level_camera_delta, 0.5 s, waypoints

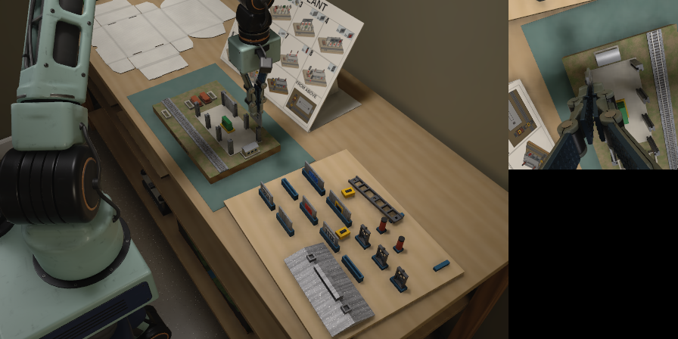R -12 730 883, 0 100 -1, -85 -1 -52, 2. Base. Camera 871, -2 73 68, 100 2 0

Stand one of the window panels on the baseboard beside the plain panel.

R461506575500497500498 B500500500
